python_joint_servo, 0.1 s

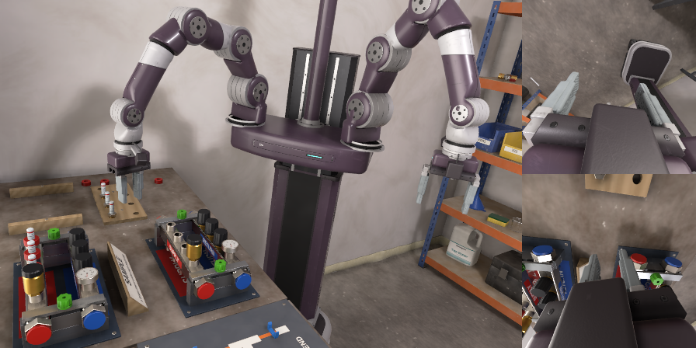R joints 23 31 34 83 1 32 89, 440 -347 129, 0 1 -100, -92 38 1, 33. L joints 52 9 19 124 0 29 -52, 242 416 227, 0 0 -100, 0 -100 0, 94. Torso joints 767. Base. Camera 1235 276 600, -88 -29 -36, -35 93 10
right.servo_j([0.401, 0.535, 0.592, 1.456, 0.018, 0.564, 1.549])
right.gripper.move(0.033)
left.servo_j([0.902, 0.164, 0.323, 2.156, 0.006, 0.500, -0.908])
left.gripper.move(0.094)
torso.move(0.767)
base.move(0.000, 0.000, 0.000)

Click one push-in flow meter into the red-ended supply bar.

right.servo_j([0.537, 0.574, 0.602, 1.434, 0.005, 0.531, 1.514])
right.gripper.move(0.032)
left.servo_j([0.902, 0.163, 0.323, 2.157, 0.004, 0.500, -0.906])
